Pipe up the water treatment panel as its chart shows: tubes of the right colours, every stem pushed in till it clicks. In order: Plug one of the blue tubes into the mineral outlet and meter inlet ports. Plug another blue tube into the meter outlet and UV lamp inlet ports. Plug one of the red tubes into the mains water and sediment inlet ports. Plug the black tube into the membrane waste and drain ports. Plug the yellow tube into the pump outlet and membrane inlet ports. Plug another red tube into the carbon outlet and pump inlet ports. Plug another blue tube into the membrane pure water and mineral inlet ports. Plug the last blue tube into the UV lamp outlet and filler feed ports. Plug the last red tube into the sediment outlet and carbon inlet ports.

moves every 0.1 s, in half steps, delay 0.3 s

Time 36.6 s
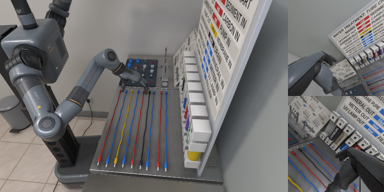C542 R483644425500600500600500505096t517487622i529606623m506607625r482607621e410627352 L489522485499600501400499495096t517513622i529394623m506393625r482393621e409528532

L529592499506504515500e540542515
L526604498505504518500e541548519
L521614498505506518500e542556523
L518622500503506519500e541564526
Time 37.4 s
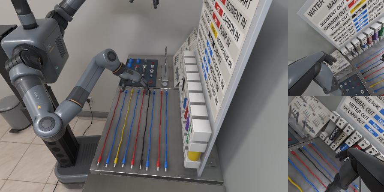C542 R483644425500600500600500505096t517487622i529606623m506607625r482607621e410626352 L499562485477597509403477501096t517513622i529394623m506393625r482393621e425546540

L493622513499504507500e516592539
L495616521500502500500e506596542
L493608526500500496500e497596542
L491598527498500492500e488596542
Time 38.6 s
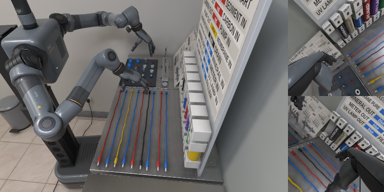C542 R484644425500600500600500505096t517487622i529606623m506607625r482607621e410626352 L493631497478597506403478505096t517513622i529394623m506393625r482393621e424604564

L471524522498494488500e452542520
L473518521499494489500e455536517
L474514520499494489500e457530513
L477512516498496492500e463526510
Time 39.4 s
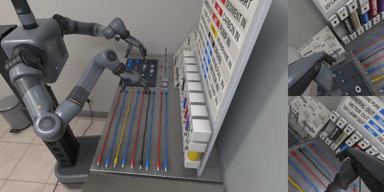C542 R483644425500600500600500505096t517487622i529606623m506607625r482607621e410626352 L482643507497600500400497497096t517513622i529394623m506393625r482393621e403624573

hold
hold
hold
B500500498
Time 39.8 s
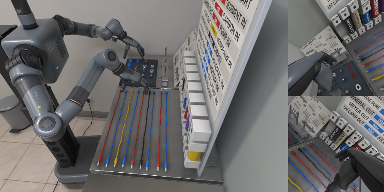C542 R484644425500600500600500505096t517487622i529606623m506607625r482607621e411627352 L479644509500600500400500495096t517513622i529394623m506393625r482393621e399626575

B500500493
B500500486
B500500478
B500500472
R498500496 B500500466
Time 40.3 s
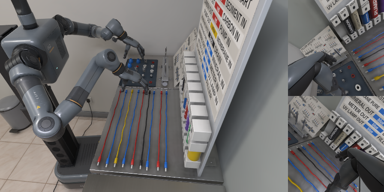C542 R483644424500600500600500504096t517487622i529606623m506607625r482607621e410627352 L479644509500600500400500496096t517513622i529394623m506393625r482393621e400626574

B500500460
R499500498 B500500454
L499500498 B500500449
B500500444
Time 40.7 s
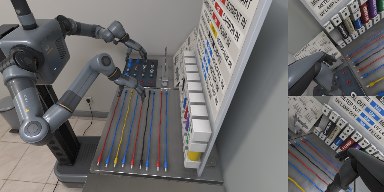C542 R479644411500600500600500495096t517487622i529606623m506607625r482607621e401627347 L484644496500600500400500505096t517513622i529394623m506393625r482393621e409626570

B500500439
B500500434
L499498498 B500500430
B500500426
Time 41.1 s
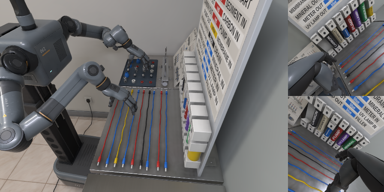C542 R469644391500600500598500479096t517487622i529606623m506607625r482607621e383627341 L488644474500600500402500521096t517513622i529394623m506393625r482393621e425626560

B500500423
R497500499 B500500420
B500500418
B500500417
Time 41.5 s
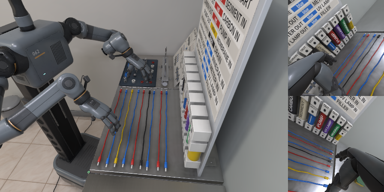C542 R452644367500600500591500458096t517487622i529606623m506607625r482607621e357626337 L487644444500600500409500542096t517513622i529394623m506393625r482393621e445626542

R500498500 B500500416
L500500500 B500500416
B500500416
B500500417
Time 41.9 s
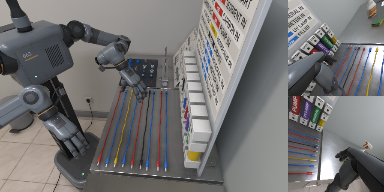C542 R425644345500600500578500437096t517487622i529606623m506607625r482607621e326627339 L479644411500600500422500563096t517513622i529394623m506393625r482393621e462626517

B500500418
B500500420
B500500422
B500500425
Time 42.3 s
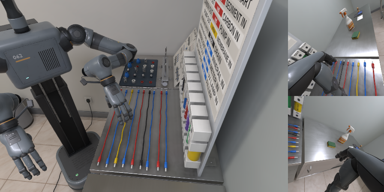C542 R394644330500600500559500419096t517487622i529606623m506607625r482607621e296626350 L463644380500600500441500581096t517513622i529394623m506393625r482393621e472626487

B500500429
B500500433
B500500437
B500500442
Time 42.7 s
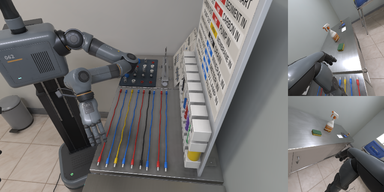C542 R362644324500600500539500408096t517487622i529606623m506607625r482607621e272626366 L441644357500600500461500592096t517513622i529394623m506393625r482393621e475626457

B500500448
B500500454
R503500501 B500500459
L503500501 B500500465
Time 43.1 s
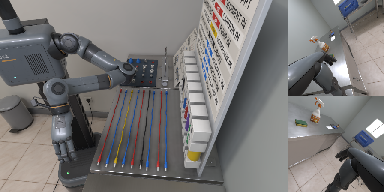C542 R336644324500600500521500402096t517487622i529606623m506607625r482607621e255626383 L420644342500600500479500598096t517513622i529394623m506393625r482393621e472626433

B500500471
B500500478
L501500502 B500500485
R503498501 L504500503 B500500492
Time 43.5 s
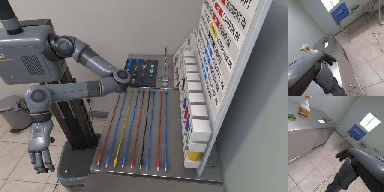C542 R322644327500600500510500400096t517487622i529606623m506607625r482607621e246627396 L406644335500600500490500600096t517513622i529394623m506393625r482393621e468626418

B503500497
B513500500
R501502497 B528500501
B541500501
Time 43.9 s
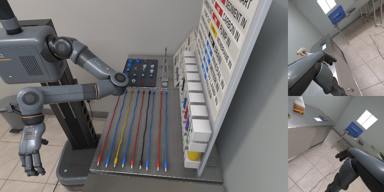C542 R315644328500600500505500400096t517487622i529606623m506607625r482607621e243627402 L400644333500600500495500600096t517513622i529394623m506393625r482393621e466626412

B548500500
B546500500
B536500500
B521500500
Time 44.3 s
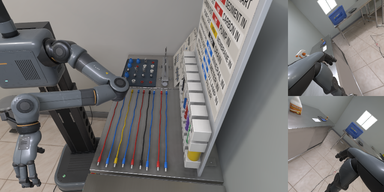C542 R316643316500600499505499400096t517487622i529606623m506607625r482607621e243627391 L401643320500600500495500600096t517513622i529394623m506393625r482393621e466626402

B507500502
B500500506
R499494512498500501500 B499500513
B500500522
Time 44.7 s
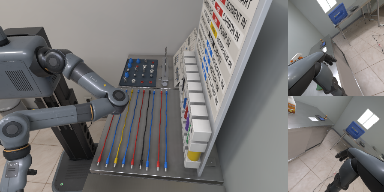C542 R317645299500600501505501400096t517487622i529606623m506607625r482607621e244627375 L402645303500600501495499600096t517513622i529394623m506393625r482393621e467626386

R503506489 B500500530
R505504493 B500500537
L504498503 B500500542
B500500548
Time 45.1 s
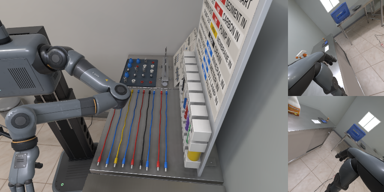C542 R323644300500600500509500400096t517487622i529606623m506607625r482607621e246626371 L407643309500600500491500600096t517513622i529394623m506393625r482393621e469626390

B500500554
R502500499 B500500560
B500500565
L502502499 B500500569
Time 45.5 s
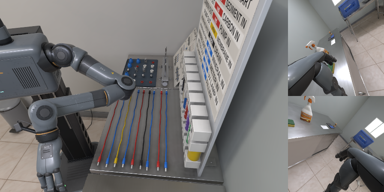C542 R342644298500600500523500403096t517487622i529606623m506607625r482607621e255627358 L424643317500600500477500597096t517513622i529394623m506393625r482393621e473625405

R501498502500498500500 L502500504 B500500573
B500500577
B500500580
B500500582
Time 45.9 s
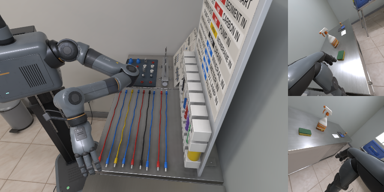C542 R369644297500600500542500409096t517487622i529606623m506607625r482607621e272627340 L446644333500600500458500591096t517513622i529394623m506393625r482393621e477626429

B500500583
B500500584
B500500583
B500500583
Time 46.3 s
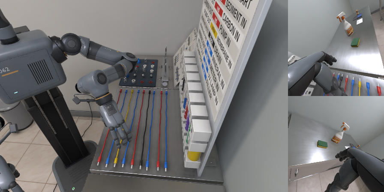C542 R402644306500600500563500423096t517487622i529606623m506607625r482607621e297627324 L468644359500600500437500578096t517513622i529394623m506393625r482393621e474625459

B500500582
R500500500 B500500580
B500500577
B500500573
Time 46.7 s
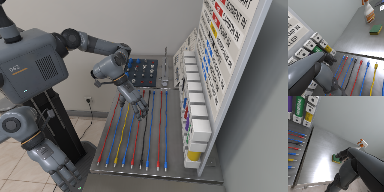C542 R432644322500600500581500441096t517487622i529606623m506607625r482607621e326627313 L483644391500600500420500560096t517513622i529394623m506393625r482393621e464625489

B500500569
B500500564
R497500499 B500500559
B500500554
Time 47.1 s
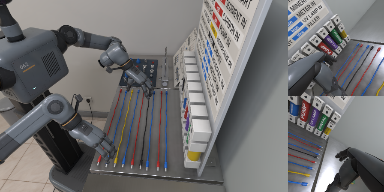C542 R456644344500600500592500461096t517487622i529606623m506607625r482607621e355627310 L489644422500600500408500540096t517513622i529394623m506393625r482393621e448625513

B500500548
L499500498 B500500541
R499500498 B500500534
B500500527
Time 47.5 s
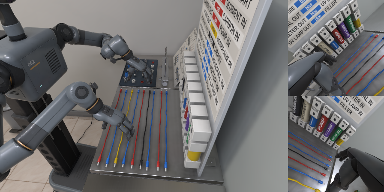C542 R470644363500600500598500478096t517487622i529606623m506607625r482607621e378627313 L489644446500600500403500523096t517513622i529394623m506393625r482393621e431625529

L501498497 B500500521
R499500498500502500500 B500500514
R498500496 L501500497
hold
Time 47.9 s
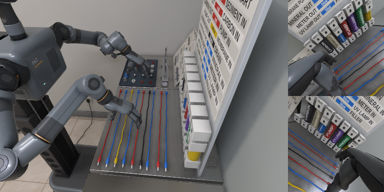C542 R476644375500600500599500488096t517487622i529606623m506607625r482607621e391627316 L487644459500600500401500513096t517513622i529394623m506393625r482393621e420626537

L499500498
hold
hold
hold
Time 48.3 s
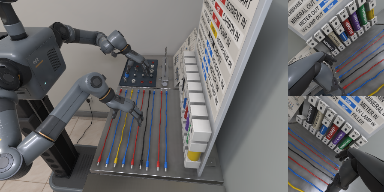C542 R477644377500600500599500489096t517487622i529606623m506607625r482607621e394627317 L487644462500600500401500511096t517513622i529394623m506393625r482393621e418626539

hold
Rm500496500
Rm500476498r501485502
Rm500450481r504457493
Ri500499500m500446458r505439466
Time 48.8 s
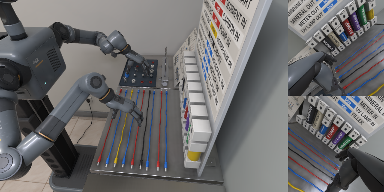C542 R477644377500600500599500489096t517487622i529606623m506607625r482607621e393627317 L487644461500600500401500511096t517513622i529394623m506393625r482393621e418626539

Rm500467458r503453449
Rm500488475r501480457
hold
Rm500499495r500501493
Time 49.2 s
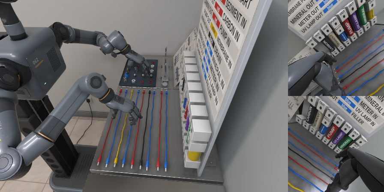C542 R477644377500600500599500489077t517487622i529605624m506555603r486560611e393627317 L487644461500600500401500511096t517513622i529394623m506393625r482393621e418626539

Rt500501500i499496501 Lt500499500i500501500m500502500r500502500
Rt500507502i499488502r500500499 L500500500500502500500t500493502i499507501m500507500r501507500
Rt500512502i499484499 L497500499502506499500t500489501i499512501m500512500r501512500
R504504503t500514501i499487495 L491504500504518498500t500485501i499514501m500512500r501512500
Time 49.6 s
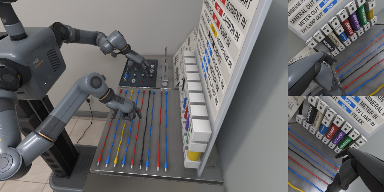C542 R477644377500600500599500489071t517487622i529605624m506544578r487540568e393627317 L487644461500600500401500511096t517513622i529394623m506393625r482393621e418626539

R510510506i499489489 L487508500507536496500t500488500i499512500m500512500r501512500
R520518512i499489486 L480510501509550495500t500488500i499511500m500512500r501512500
R530526518t500503495i499489490 L477512503511560494500t500488500i499511500m500512500r501512500
R539534523t500508489i499490495 L477512503512566494500t500487500i499512500m500512500r501512500
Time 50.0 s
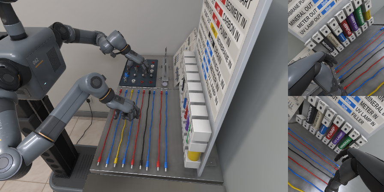C542 R478644377500600500599500489051t517498625i527588623m506544575r487540567e394627317 L486644461501600501402500518079t517501624i528407625m506405625r483405621e417625540

R547540525t500511485i499490499 L476514501512566494500t500489500i499512500m500512500r501512500
R551544528t500510488i499495500 L476514501512566494500t500491500i499505500m500510500r501507500
R553548529t500510494i500495500 L474514502512566494500t500498500i500505500m500505500r500505500
R553548529t500510498 L474512502512566494500t500498500m500503500r500503500
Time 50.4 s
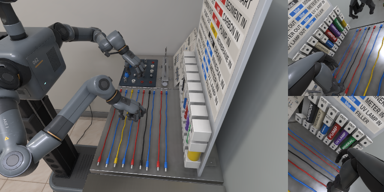C542 R484650380500600500599500489034t517508619i526573609m506544575r487540567e398629321 L482647462508599509419501558048t517486624i526422625m506420625r484420621e411620546

R551546530499498498500t500508500i500499500 L475512504512566494500
R551546530t501504499i500494498m500500498r500500499 L475512504512566494500t500490498i500506499m500504499
R551546528t500499500i500499500m500500499r500501500 L475514504512566494500t500499500i500501500m500501500
R552546527t500502500m500500501r500500501 L475514504512566494500t499500500i500499500
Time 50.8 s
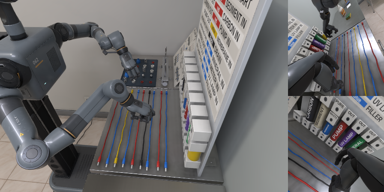C542 R495660387499600500599501489017t517521608i526566609m506544575r487540567e406632329 L476650462519597513457497590033t517479624i526430625m506429625r485429621e407614551

R553548529t500501500i500499500m500500501r500500501 L475512504513566495500
R551546530t500508497i499493496m500500498r500500498 L475512504515566494500t500501500m500499500
R551544528t500502500i500501500m500501500r500500499 L476514506514568493500
R544540524502498499500m500500501 L476514506512568494500
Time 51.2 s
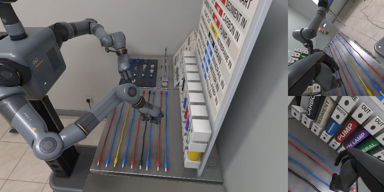C542 R507670393499600499599501489013t518525608i525564609m506544574r487541567e413635338 L471653463531595510506488599027t517475623i525432625m506431624r485430621e406609552

R538532521r500500501 L476512506513566495500
R525524514 L479510504513558495500
R515516508 L483510502511548494500
R509508504 L489506501507532496500
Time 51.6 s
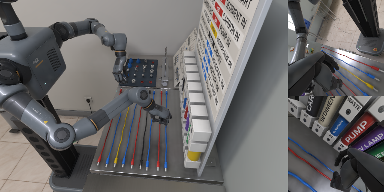C542 R518680399499600500599501490008t518529607i525563608m506544575r487540566e420635348 L466656464540592502552476582029t517476623i526431625m506430625r485430621e409608551

L494502501504514498500
L497500499500504500500
hold
L500500500
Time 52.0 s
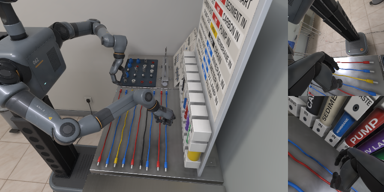C542 R522684401499600500600501490009t518528608i526564609m506544575r487540567e422635353 L463658464543590494576468556029t517476623i526431625m506430625r485430621e412609549

hold
hold
R502504504
R505510509500502500500
R510526520500504500500
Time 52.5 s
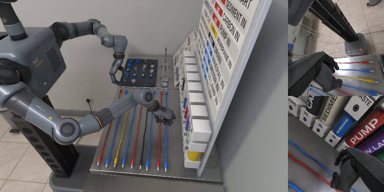C542 R522684401500600500600500490009t518528608i526564609m506544575r487540567e422635353 L462658464543590493578468554029t517476623i526431625m506430625r485430621e412609549

R515540528499506498500
R511544526
R508538516500502500500e506500524
R503524505
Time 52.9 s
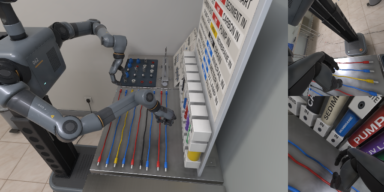C542 R524688404500600500599500488010t518528608i526564609m506544575r487540567e423636356 L462658464543590493577467554029t517476623i526431625m506430625r485430621e412609549

R500510500
hold
hold
hold
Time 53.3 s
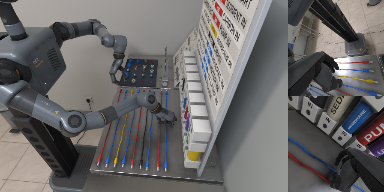C542 R526695407500600500599500486010t518528608i526564609m506544575r487540567e425636362 L462658464543590493577468554029t517476623i526431625m506430625r485430621e412609549

R501502502
R500504500
R500504500
R499506498
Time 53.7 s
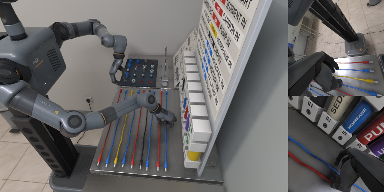C542 R526695407500600500599500486010t518528608i526564609m506544575r487540567e425636362 L462658464543590493577468554029t517476623i526431625m506430625r485430621e412609549

R498506501
R500508500
R500506500
R500506500
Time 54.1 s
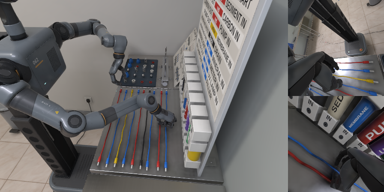C542 R526696407500600500599500486010t518528608i526564609m506544575r487540567e425636363 L462658464543590493577468554029t517476623i526431625m506430625r485430621e412609549

R500500500
hold
hold
hold
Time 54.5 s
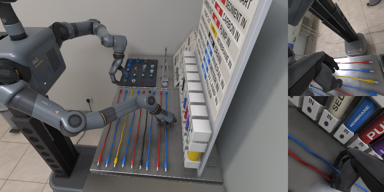C542 R525697407500600500599500486009t517528607i526564609m506544575r487540567e425637364 L462658464543590493577467554029t517476623i526431625m506430625r485430621e412609549

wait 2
Rt500505500i500496500
R500502500
Ri500495500
Ri500495500
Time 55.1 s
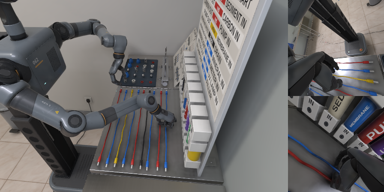C542 R526697407500600500599500486010t517528608i526564609m506544575r487540567e425637363 L462658464543590493577468554029t517476623i526431625m506430625r485430621e412609549

Ri500495500
Rt500503500i500495500
Rt500504500i500495500
Ri500495500
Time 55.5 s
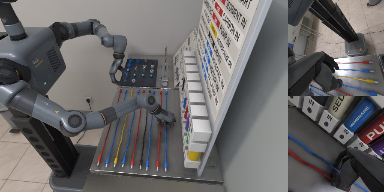C542 R525697407500600500599500486003t517532608i525559609m506544575r487540567e425637363 L462658464543590493577467554029t517476623i526431625m506430625r485430621e412609549

Rt500505500i500495500
Rt500505499i500495499
Rt500506499
Rt501505497i500496497m500500499
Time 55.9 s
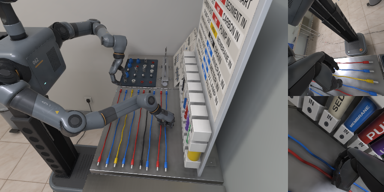C542 R525697407500600500599500486000t517535608i524552609m506544575r487540567e425637363 L462658464543590493577468554029t517476623i526431625m506430625r485430621e412609549

Rt501510494i499491494m500500497r500500497
Rt502514492i499488491
Rm500500497r500500497
R501504497m500500497r500500497
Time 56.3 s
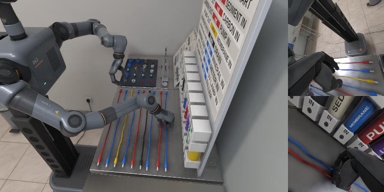C542 R525697407500600500599500486000t517535609i524551610m506544575r487540567e425637363 L462658464543590493577467554029t517476623i526431625m506430625r485430621e412609549

R501506497m500500497r500500497
Rm500500497r500500497
Rm500500497r500500497
Rm500500497
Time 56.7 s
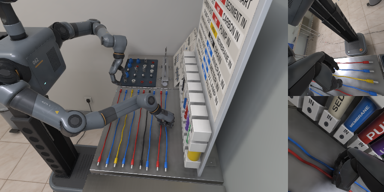C542 R526697407500600500599500486000t517535608i524551609m506544571r487541563e425637363 L462658464543590493577467554029t517476623i526431625m506430625r485430621e412609549

Rm500500497r500501498
R500504500m500500497r500501498
R500496500
R500478500499500498500m500501498r500501499
